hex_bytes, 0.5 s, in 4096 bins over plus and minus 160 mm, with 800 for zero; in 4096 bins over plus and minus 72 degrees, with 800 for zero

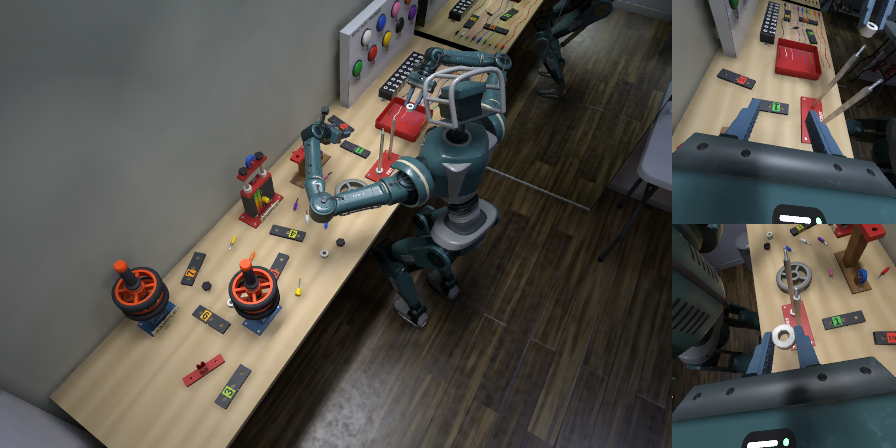R 290 1244 1493, -41 69 -60, -83 -1 56, 29. L 3 1277 1384, 50 53 68, 80 0 -59, 64. Base. Camera 1521, -1 81 59, 100 1 0

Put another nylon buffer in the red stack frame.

A717578FC8358057CAFEF8008008008008008006A9800800800
